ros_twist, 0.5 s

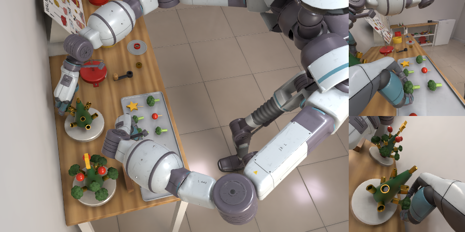R 919 -154 94, 23 -2 -97, 52 84 10, 25, tips 22 27 153, 22 88 155, 9 56 78. L 661 -9 33, -43 -6 -90, -14 99 0, 22, tips 21 -28 153, 22 -87 155, 9 -54 81. Base. Camera 788 673 1279, -20 -49 -85, -96 26 8

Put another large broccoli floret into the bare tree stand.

right_twist: {linear: {x: -0.001, y: 0.001, z: 0.002}, angular: {x: 0.00, y: 0.00, z: 0.00}}
right_gripper: {position: 0.032}
right_thumb: {thumb_x: 0.000, thumb_y: -0.015, thumb_z: 0.000}
right_index: {index_x: -0.001, index_y: 0.015, index_z: 0.000}
right_middle: {middle_x: 0.000, middle_y: -0.001, middle_z: 0.004}
left_twist: {linear: {x: 0.000, y: 0.000, z: 0.000}, angular: {x: 0.00, y: 0.00, z: 0.00}}
left_gripper: {position: 0.007}
left_thumb: {thumb_x: 0.000, thumb_y: 0.000, thumb_z: 0.000}
left_index: {index_x: 0.000, index_y: 0.000, index_z: 0.000}
left_middle: {middle_x: 0.000, middle_y: -0.002, middle_z: -0.002}
cmd_vel: {linear: {x: 0.000, y: 0.000}, angular: {z: 0.000}}
